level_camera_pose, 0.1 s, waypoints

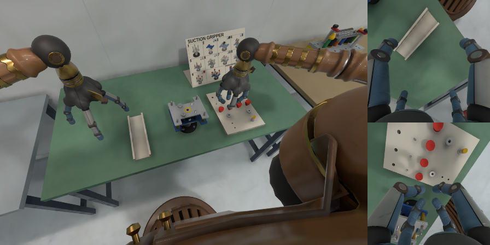R 235 610 539, -1 100 0, -9 0 -100, 33, tips 0 -26 178, 27 0 179, 0 26 178, -26 0 178. L -354 526 391, 0 100 0, 30 0 -95, 195, tips 0 110 179, 110 0 179, 0 -110 179, -109 0 179. Camera 770, 0 83 55, 100 0 0
R559653385499600500491500400033t500500500i500500500m500500500r500500500 L411631348500600500530500405195t500500500i500500500m500500500r500500500

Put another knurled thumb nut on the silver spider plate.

R564657385500600500520500402033t500501500 Lt500499500i499500500m500501500
